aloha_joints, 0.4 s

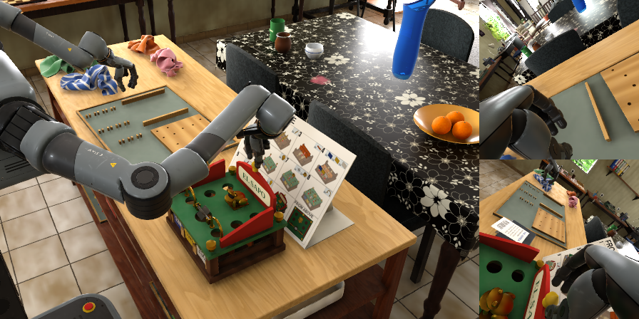R joints 39 71 -25 89 107 -78 -50, 589 -337 240, 0 1 -100, 35 94 1, 27, tips 17 25 123, 25 68 125, 6 69 124, -13 40 67. L joints 92 101 -122 123 40 -39 85, 540 391 175, 0 0 -100, -96 -26 -1, 21, tips 17 -28 124, 25 -66 124, 6 -66 125, -13 -41 66. Torso joints 689. Base. Camera -54 -1170 983, 47 66 -58, 81 -58 -1
[1.603, 1.769, -2.132, 2.148, 0.694, -0.675, 1.478, 0.22, 0.017, -0.028, 0.124, 0.025, -0.066, 0.124, 0.006, -0.066, 0.125, -0.013, -0.041, 0.066, 0.686, 1.236, -0.439, 1.552, 1.861, -1.368, -0.880, 0.28, 0.017, 0.025, 0.123, 0.025, 0.068, 0.125, 0.006, 0.069, 0.124, -0.013, 0.040, 0.067, 0.689, 0.000, 0.000, 0.000]

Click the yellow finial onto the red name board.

[1.603, 1.769, -2.131, 2.148, 0.695, -0.676, 1.478, 0.22, 0.017, -0.028, 0.124, 0.026, -0.065, 0.124, 0.006, -0.066, 0.125, -0.013, -0.041, 0.066, 0.697, 1.238, -0.439, 1.551, 1.858, -1.379, -0.874, 0.22, 0.017, 0.030, 0.123, 0.024, 0.062, 0.125, 0.006, 0.064, 0.124, -0.013, 0.040, 0.066, 0.689, 0.000, 0.000, 0.000]
